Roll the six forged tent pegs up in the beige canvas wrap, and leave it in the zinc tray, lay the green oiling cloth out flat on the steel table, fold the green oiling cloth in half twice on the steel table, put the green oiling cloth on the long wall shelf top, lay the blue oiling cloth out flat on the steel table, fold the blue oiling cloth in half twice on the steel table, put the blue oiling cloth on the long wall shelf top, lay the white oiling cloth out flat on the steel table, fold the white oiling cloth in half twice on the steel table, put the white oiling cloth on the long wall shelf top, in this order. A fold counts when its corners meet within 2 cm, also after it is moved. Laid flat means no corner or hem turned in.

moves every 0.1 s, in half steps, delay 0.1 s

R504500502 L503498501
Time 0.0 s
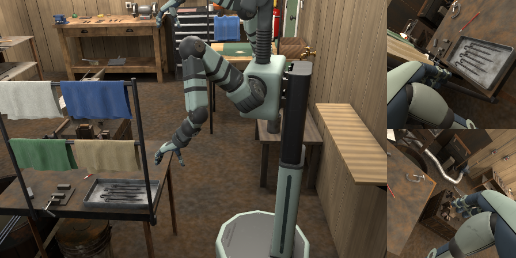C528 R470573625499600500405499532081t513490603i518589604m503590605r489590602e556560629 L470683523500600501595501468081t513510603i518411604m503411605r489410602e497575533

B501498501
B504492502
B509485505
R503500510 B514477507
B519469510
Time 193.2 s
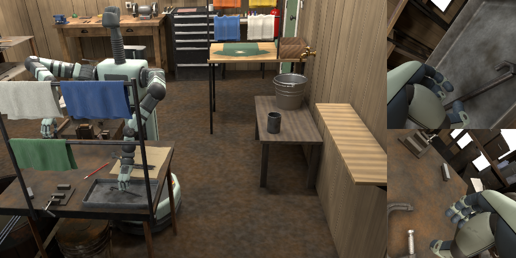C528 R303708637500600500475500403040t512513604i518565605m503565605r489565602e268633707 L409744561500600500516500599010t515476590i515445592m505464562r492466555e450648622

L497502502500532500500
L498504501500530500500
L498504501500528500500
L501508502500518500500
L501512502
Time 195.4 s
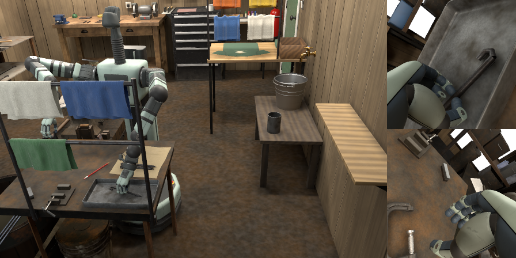C528 R303708637500600500475500403040t512513604i518565605m503565605r489565602e268633707 L407749561500600500544500590000t515471591i516453592m505464562r492466555e452652622

Lt501496498i501503499
Lm500500497r500500498
Lr500500498
Li500503499m500500497r500500498
Lr500500498
L501492502
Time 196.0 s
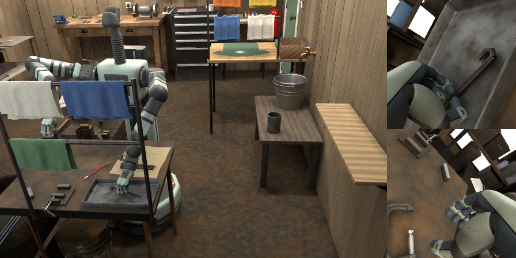C528 R303708637500600500475500403040t512513604i518565605m503565605r489565602e268633707 L407749561500600500544500590000t515470590i516453591m505463557r492466551e452652622

L503484501m500500498r500499498
L502478499
L501478502
L499478503
L501478502
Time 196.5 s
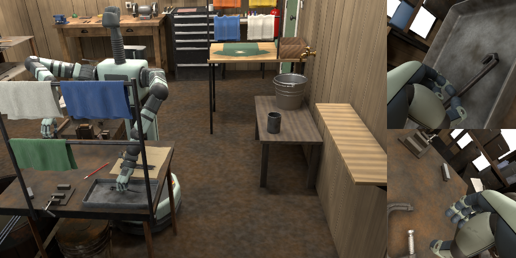C528 R303708637500600500475500403040t512513604i518565605m503565605r489565602e268633707 L408745561500600500544500590000t515470590i516453591m505463555r492465549e453649622

L500478500
L501480502
L501480502
L501478502
L501478502
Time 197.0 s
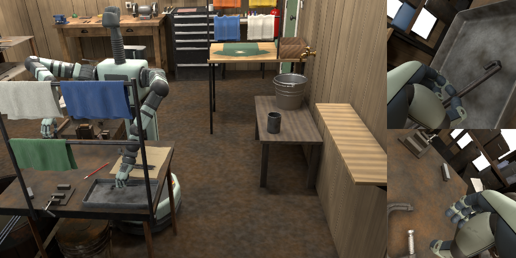C528 R303708637500600500475500403040t512513604i518565605m503565605r489565602e268633707 L408740561500600500544500590000t515470590i516453591m505463555r492465549e454645623

L501480502
L501480502
L501480502
L501480502
L503478501
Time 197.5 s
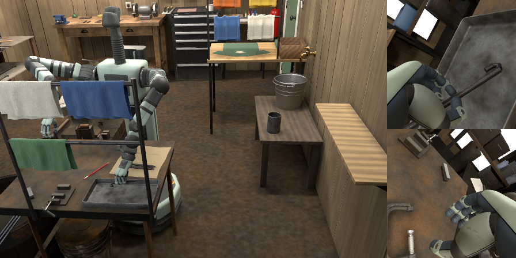C528 R303708637500600500475500403040t512513604i518565605m503565605r489565602e268633707 L408735561500600500544500590000t515470590i516453591m505463555r492465549e455642623

L501480502t500497499i501504498m500499499r500499499
L501480502e509496504
L501480502e506496503
L501480502
L501486502
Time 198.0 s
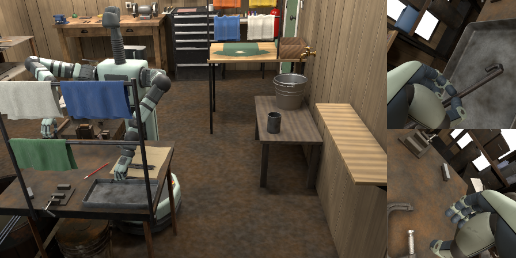C528 R303708637500600500475500403040t512513604i518565605m503565605r489565602e268633707 L408730561500600500544500590000t515471590i516454591m505462554r492464548e457638625

hold
hold
L501496506
L502492512
L504488523
L505486534500498500500
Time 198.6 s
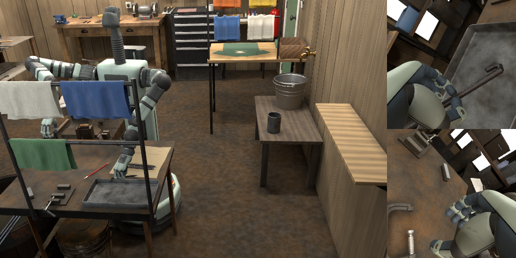C528 R303708637500600500475500403040t512513604i518565605m503565605r489565602e268633707 L408729562500600500544500590000t515471590i516454591m505462554r492464548e458636626

L504488544500486500500
L506492552500474500500
L506494556500468500500
L507496558500468500500
L505498562500478500500
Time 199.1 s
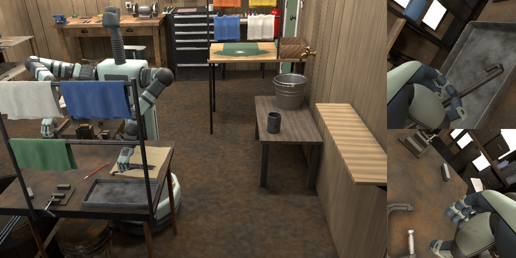C528 R303708637500600500475500403040t512513604i518565605m503565605r489565602e268633707 L409727575500600500526500597000t515471590i516454591m505462554r492464548e460631628

L505500566500488500500
L506506572e509496504
L506512579e510502501
L505516582
L504518580502502499500
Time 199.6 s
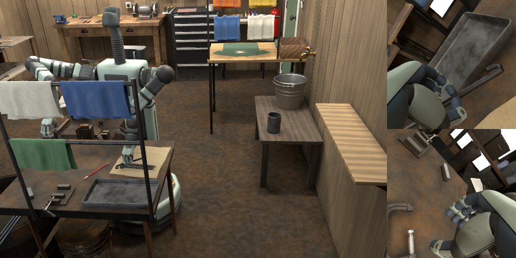C528 R303708637500600500475500403040t512513604i518565605m503565605r489565602e268633707 L411728591499600500518500598000t515471590i516454591m505462554r492464548e461630629

L502520572
L503522563
L502524547500502500500
L502524531
L502526515
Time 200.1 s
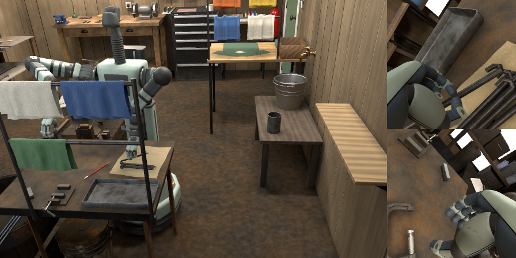C528 R303708637500600500475500403040t512513604i518565605m503565605r489565602e268633707 L411734609500600500519500598000t515471590i516454591m505462554r492464548e458632627

L501526506
L501524502
L501520502
L503518501
L504516500
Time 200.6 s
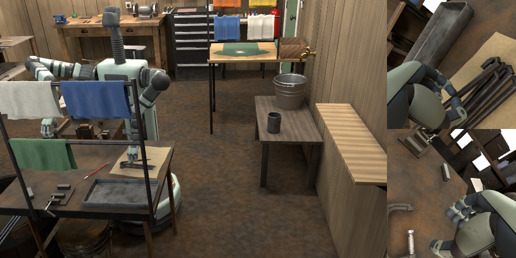C528 R303708637500600500475500403040t512513604i518565605m503565605r489565602e268633707 L411741611500600501519500598000t515471590i516454591m505462554r492464548e456638625

L504514500
L505510502
L505508502
L505506502
L504502500
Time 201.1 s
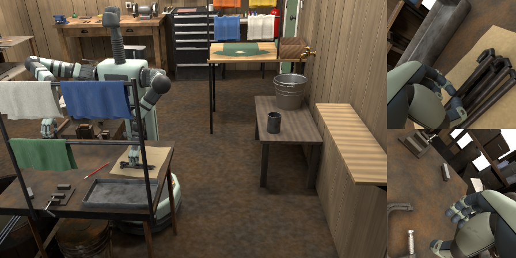C528 R303708637500600500475500403040t512513604i518565605m503565605r489565602e268633707 L412745610500600501519500598000t515471590i516454591m505462554r492464548e457640624

hold
L503498501
hold
hold
hold
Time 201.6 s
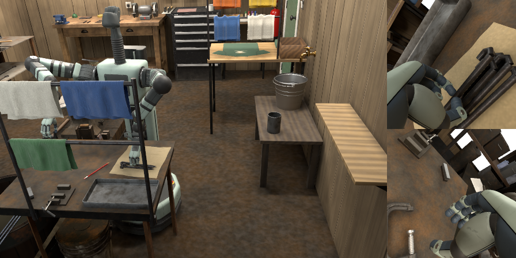C528 R303708637500600500475500403040t512513604i518565605m503565605r489565602e268633707 L413745610500600500519500598000t515471590i516454591m505462554r492464548e458640624

Lt500498499i500502499
Lt500500501i500501500
Lt500501500i500499500
hold
Lt500502500i500498500
Lt500504500i499495500m500501503r500501503
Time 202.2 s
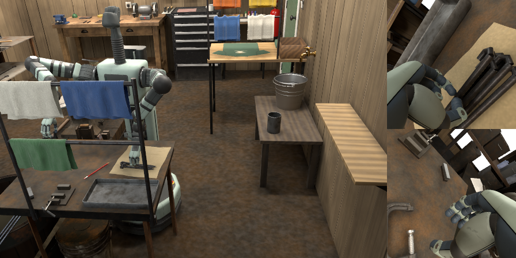C528 R303708637500600500475500403040t512513604i518565605m503565605r489565602e268633707 L413745610500600500519500598002t515472590i516453592m505462554r492464548e458640624

Lt500502500i499495500m500501506r500501504
Lm500501506r500501505
Lm500500505r500501504
Lr500501503
hold
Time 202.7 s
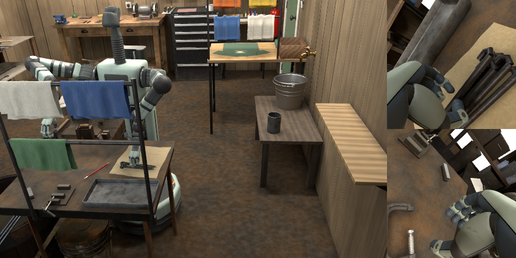C528 R303708637500600500475500403040t512513604i518565605m503565605r489565602e268633707 L413745610500600500519500598006t515474590i515448592m505464561r492466554e457640624

Lm500500501r500500501
Lr500500501
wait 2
L501492502
L501484502e506494503
L501470502
L501462502
L503460498
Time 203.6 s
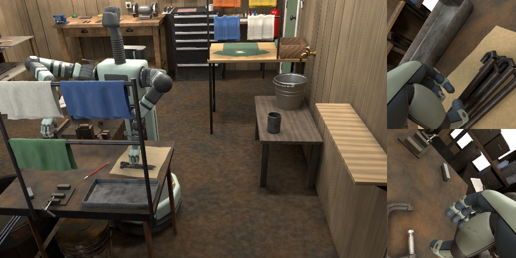C528 R303708637500600500475500403040t512513604i518565605m503565605r489565602e268633707 L413740610500600500519500598006t515474590i515447592m505464562r492466555e459636626

L509464495
L522468485
L535472476498502501500
L548478466
L555482460500502500500
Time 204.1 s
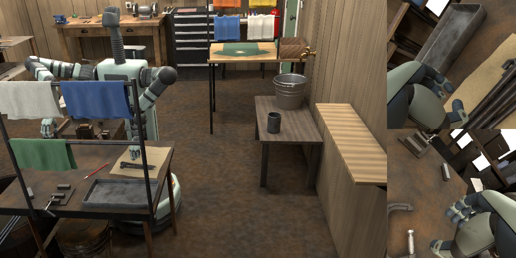C528 R303708637500600500475500403040t512513604i518565605m503565605r489565602e268633707 L418732606500600500520500598006t515474590i515447592m505464562r492466555e471631632

L557488459
L550492462e557514532
L537496472
L524498482
L511498491
